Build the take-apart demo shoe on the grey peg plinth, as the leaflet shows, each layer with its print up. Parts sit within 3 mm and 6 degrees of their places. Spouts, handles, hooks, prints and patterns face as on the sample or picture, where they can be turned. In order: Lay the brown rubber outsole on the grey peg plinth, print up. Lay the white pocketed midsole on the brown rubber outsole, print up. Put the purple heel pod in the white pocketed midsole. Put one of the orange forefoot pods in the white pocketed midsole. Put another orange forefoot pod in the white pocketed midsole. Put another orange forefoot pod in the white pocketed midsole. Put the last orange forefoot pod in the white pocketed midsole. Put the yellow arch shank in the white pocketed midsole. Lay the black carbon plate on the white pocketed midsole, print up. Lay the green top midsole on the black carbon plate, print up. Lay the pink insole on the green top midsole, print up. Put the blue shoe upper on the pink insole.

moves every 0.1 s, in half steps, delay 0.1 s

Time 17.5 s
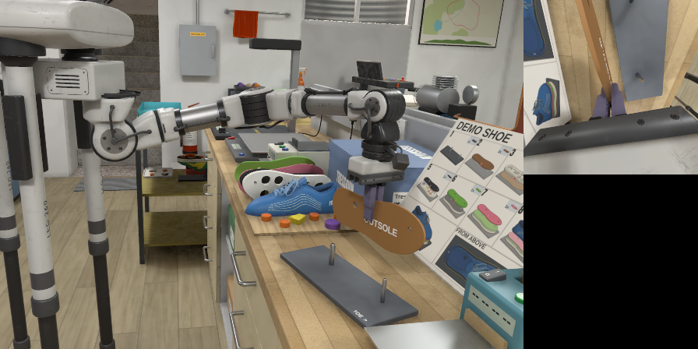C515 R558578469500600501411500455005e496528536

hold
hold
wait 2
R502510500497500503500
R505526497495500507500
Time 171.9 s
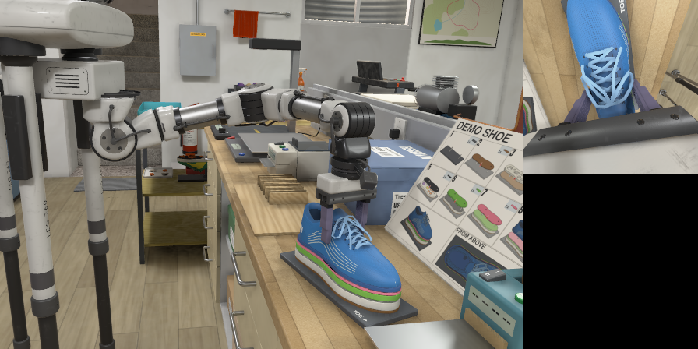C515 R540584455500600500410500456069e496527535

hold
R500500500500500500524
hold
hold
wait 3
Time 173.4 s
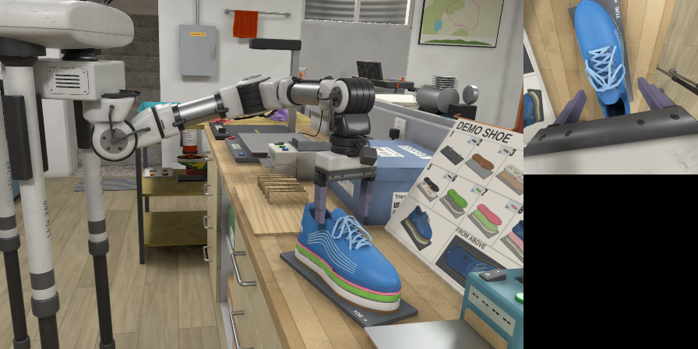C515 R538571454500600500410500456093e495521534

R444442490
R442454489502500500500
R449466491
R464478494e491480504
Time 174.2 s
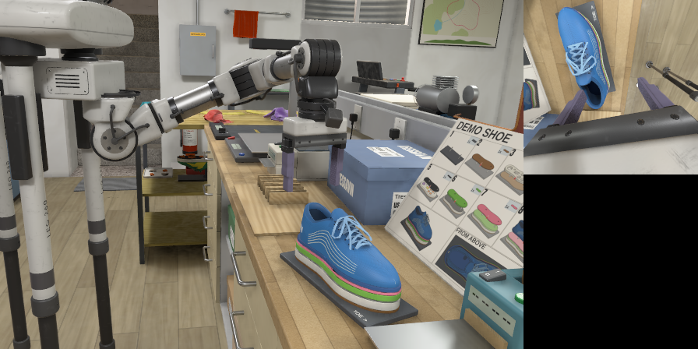C515 R523557452501600501410501456093e491511536

hold
hold
hold
hold
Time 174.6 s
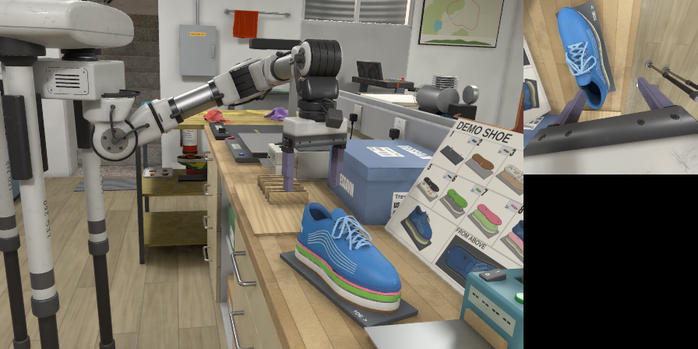C515 R523557452501600501410501456093e491512536

hold
hold
hold
hold
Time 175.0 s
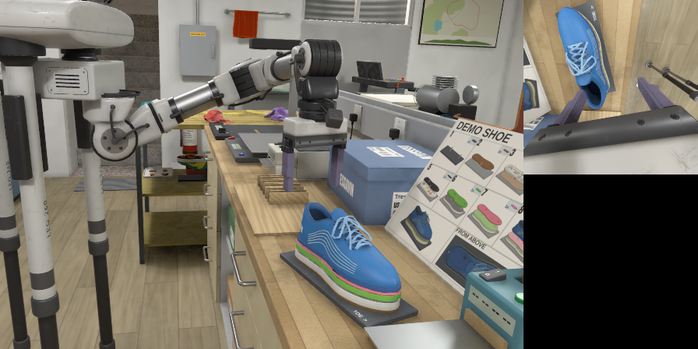C515 R523557452501600501410501456093e491512536

done
